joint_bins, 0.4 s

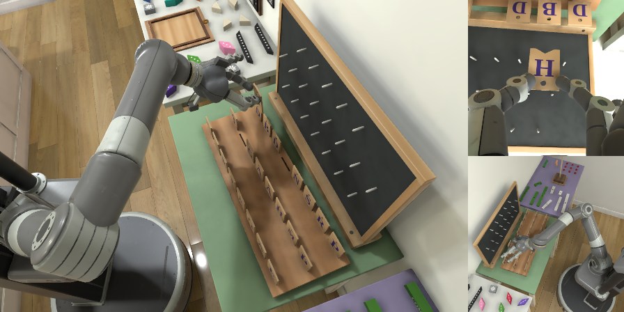R joints 29 54 102 110 -123 82 -39, 620 341 233, 72 26 -65, -34 94 -1, 29, tips 0 -28 176, 30 117 163, 0 25 178, -30 117 163. Torso joints 549. Base. Camera 630 -249 851, -7 53 -85, 100 0 -8

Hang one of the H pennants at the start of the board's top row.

116 120 127 89 127 124 111 25 128 128 128 128 128 128 128 128 128 128 128 128 128 128 128 128
